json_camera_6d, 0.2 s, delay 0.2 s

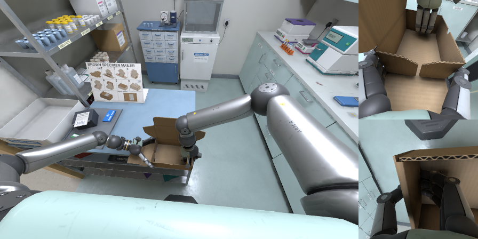R 70 225 700, 16 63 76, -98 3 18, 11, tips 0 -17 142, 23 12 143, 0 12 143, -23 12 143. L -139 190 704, 92 30 26, -6 75 -66, 126, tips 0 87 138, 23 -82 142, 0 -80 143, -23 -80 143. Base. Head 5 52. Camera 1548, 0 -62 -79
{"right": {"position": [0.070, 0.225, 0.700], "rotation": [-0.086, 0.778, -0.623, -0.984, 0.033, 0.177], "gripper": 0.011, "thumb": [0.000, -0.017, 0.142], "index": [0.023, 0.012, 0.143], "middle": [0.000, 0.012, 0.143], "ring": [-0.023, 0.012, 0.143]}, "left": {"position": [-0.139, 0.190, 0.704], "rotation": [0.390, -0.595, -0.703, -0.055, 0.747, -0.662], "gripper": 0.126, "thumb": [0.000, 0.087, 0.138], "index": [0.023, -0.082, 0.142], "middle": [0.000, -0.080, 0.143], "ring": [-0.023, -0.080, 0.143]}, "base": [0.000, 0.000, 0.000], "head": [0.081, 0.902]}

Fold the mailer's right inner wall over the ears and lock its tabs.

{"right": {"position": [0.072, 0.221, 0.696], "rotation": [-0.086, 0.781, -0.619, -0.988, 0.013, 0.154], "gripper": 0.019, "thumb": [0.000, -0.022, 0.143], "index": [0.023, 0.019, 0.144], "middle": [0.000, 0.019, 0.144], "ring": [-0.023, 0.019, 0.144]}, "left": {"position": [-0.139, 0.191, 0.704], "rotation": [0.390, -0.595, -0.703, -0.055, 0.746, -0.663], "gripper": 0.126, "thumb": [0.000, 0.084, 0.139], "index": [0.023, -0.081, 0.143], "middle": [0.000, -0.079, 0.143], "ring": [-0.023, -0.079, 0.143]}, "base": [0.000, 0.000, 0.000], "head": [0.078, 0.900]}
